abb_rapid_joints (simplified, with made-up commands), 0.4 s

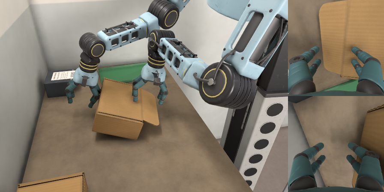R joints 36 -9 -36 49 3 -70 -143, 572 -21 79, 31 -1 -95, -95 3 -31, 58, tips 18 -37 131, 19 37 131, -19 36 131, -19 -37 131. L joints 22 17 -72 105 15 -92 -109, 325 0 89, 20 0 -98, 98 -2 20, 78, tips 18 46 131, 19 -48 131, -19 -48 131, -19 50 131. Torso joints 818. Base. Camera 393 693 554, -7 -83 -55, -100 8 -1
T_ROB_R: MoveAbsJ [36.4,-9.3,-35.5,49.4,3.2,-70.1,-143.0], v10, fine, tool0;
T_ROB_R: g_MoveTo 57.6;
T_ROB_R: Set_thumb [18.5,-36.8,131.1];
T_ROB_R: Set_index [18.6,36.9,131.3];
T_ROB_R: Set_middle [-18.6,36.2,131.2];
T_ROB_R: Set_ring [-18.6,-36.7,131.2];
T_ROB_L: MoveAbsJ [21.8,16.6,-71.6,105.0,14.8,-92.2,-109.0], v10, fine, tool0;
T_ROB_L: g_MoveTo 78.0;
T_ROB_L: Set_thumb [18.3,45.8,131.5];
T_ROB_L: Set_index [18.6,-48.4,131.0];
T_ROB_L: Set_middle [-18.6,-48.2,130.9];
T_ROB_L: Set_ring [-18.6,49.8,130.8];
Set_torso [818.3];
Set_base [0.0,0.0,0.0];

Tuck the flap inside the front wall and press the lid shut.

T_ROB_R: MoveAbsJ [38.0,-8.3,-34.6,50.9,4.5,-72.3,-144.7], v50, fine, tool0;
T_ROB_R: g_MoveTo 59.7;
T_ROB_R: Set_thumb [18.5,-37.0,131.1];
T_ROB_R: Set_index [18.6,38.2,130.2];
T_ROB_R: Set_middle [-18.6,42.7,130.2];
T_ROB_R: Set_ring [-18.6,-36.1,131.2];
T_ROB_L: MoveAbsJ [23.0,16.0,-69.7,102.5,18.8,-91.8,-111.9], v30, fine, tool0;
T_ROB_L: g_MoveTo 87.5;
T_ROB_L: Set_thumb [18.3,56.0,130.4];
T_ROB_L: Set_index [18.6,-46.5,131.0];
T_ROB_L: Set_middle [-18.6,-46.2,130.9];
T_ROB_L: Set_ring [-18.6,47.3,131.3];
Set_base [-0.1,0.0,0.0];
